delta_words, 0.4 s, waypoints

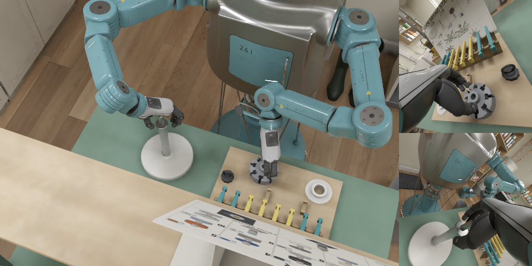R -133 1196 736, 1 100 0, 97 -1 24, 46, tips 15 16 124, 21 77 125, 4 77 125. L 164 1331 674, 0 100 0, -13 0 99, 41, tips 15 -18 124, 21 -75 125, 5 -75 125. Base. Camera 1400, -2 86 51, 100 2 0

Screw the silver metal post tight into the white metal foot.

R left 1 ccw 6 tipleft 1 open 1t500500500i500500500m500499500 L right 0 open 1t500500500i500499500m500501500 B500500500
